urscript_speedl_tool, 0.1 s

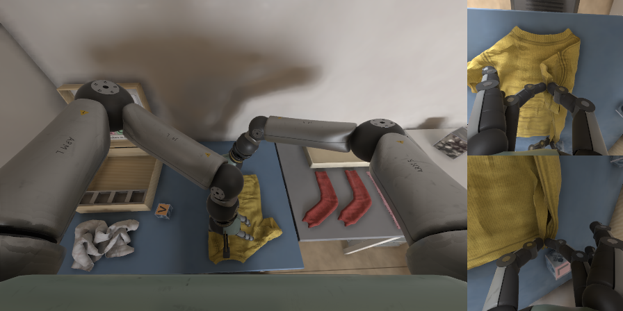R -59 650 392, -46 89 -1, -89 -45 -4, 0, tips 0 -11 144, 23 78 145, 0 6 144, -23 78 145. L -26 629 161, 0 100 0, -100 0 0, 0, tips 0 12 144, 23 -84 143, 0 -5 144, -23 -78 145. Base. Head 0 52. Camera 1510, 0 79 61, 100 0 0

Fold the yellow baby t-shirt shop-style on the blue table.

speedl(in_tool([0.001, -0.015, 0.010, -0.10, 0.00, 0.00]), a=5) # right
rq_move(255) # right
set_thumb([0.000, 0.000, 0.000]) # right
set_index([0.000, 0.000, 0.000]) # right
set_middle([0.000, 0.000, 0.000]) # right
set_ring([0.000, 0.000, 0.000]) # right
speedl(in_tool([0.000, -0.037, 0.056, 0.00, 0.00, 0.00]), a=5) # left
rq_move(255) # left
set_thumb([0.000, 0.000, 0.000]) # left
set_index([0.000, 0.000, 0.000]) # left
set_middle([0.000, 0.000, 0.000]) # left
set_ring([0.000, 0.000, 0.000]) # left
set_base([0.000, 0.000, 0.00])
set_head([0.00, 0.00])
